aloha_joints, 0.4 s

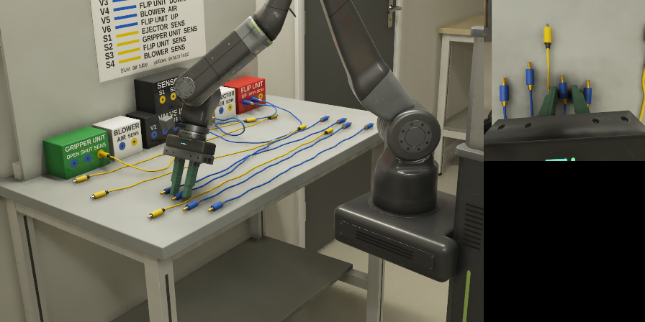R joints -49 38 90 30 41 -73, 386 396 15, -8 40 -91, 98 20 0, 25. Torso joints 406. Base. Camera -733 1213 589, 70 -63 -35, -68 -73 -4
[-0.852, 0.659, 1.577, 0.517, 0.708, -1.280, 0.23, 0.406, 0.000, 0.000, 0.000]

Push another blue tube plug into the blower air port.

[-0.853, 0.659, 1.576, 0.515, 0.709, -1.276, 0.00, 0.406, 0.000, 0.000, 0.000]
